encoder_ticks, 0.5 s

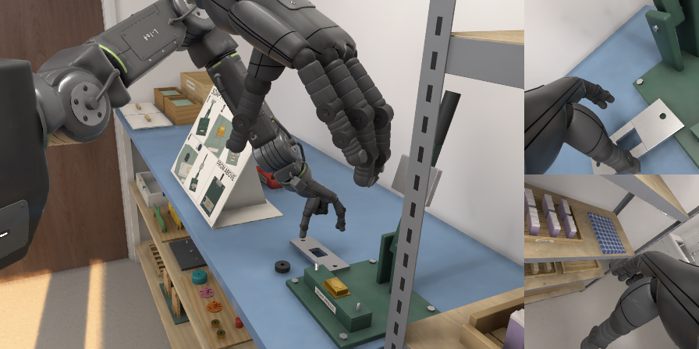R joints 147 4 -114 92 110 -69 79, 468 74 433, 0 0 -100, 100 0 0, 81, tips 13 -10 103, 18 89 104, 3 90 105, -11 90 102, -24 88 86. L joints 12 115 -68 108 21 -21 123, 306 613 79, 7 -5 -100, -63 -78 0, 76, tips 13 5 104, 20 -84 106, 5 -84 105, -8 -33 54, -18 -33 50. Torso joints 810. Base. Camera 582 -207 532, -42 83 -36, 89 46 1
3716,2097,754,3090,3305,1268,2952,81,13,-10,103,18,89,104,3,90,105,-11,90,102,-24,88,86,2184,3353,1279,3280,2282,1808,3451,76,13,5,104,20,-84,106,5,-84,105,-8,-33,54,-18,-33,50,810,0,0,2048

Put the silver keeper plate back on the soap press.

3717,2098,754,3092,3304,1268,2952,81,13,-10,103,18,89,104,3,90,105,-11,90,102,-24,88,86,2237,3289,1206,3222,2210,1813,3479,76,13,5,105,20,-83,105,5,-83,105,-8,-33,54,-18,-33,50,810,0,0,2048
